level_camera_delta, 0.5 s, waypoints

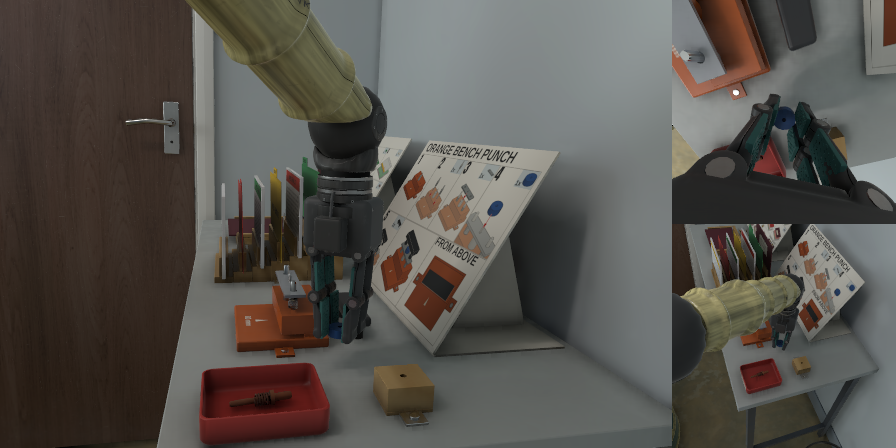R 13 226 589, 0 100 0, 92 0 -38, 22. Camera 287, 1 18 98, 100 -3 0

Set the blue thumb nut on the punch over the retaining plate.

R461432564500500500492
